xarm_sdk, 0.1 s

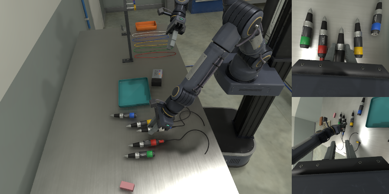R 440 221 1128, 20 81 -55, 36 -58 -73, 26. L 516 514 890, 57 11 -82, 19 -98 0, 25. Camera 451 1033 1592, 10 -71 -70, -99 -10 -5
right.set_servo_cartesian([440.5, 221.3, 1127.9, -126.7, -24.2, 3.0])
right.set_gripper_position(198)
left.set_servo_cartesian([515.5, 514.0, 890.3, -179.9, -35.3, 11.0])
left.set_gripper_position(194)

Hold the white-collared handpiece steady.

right.set_servo_cartesian([440.4, 221.1, 1127.9, -126.7, -24.2, 3.0])
left.set_servo_cartesian([507.1, 508.7, 926.7, -182.3, -35.7, 13.6])
left.set_gripper_position(1)
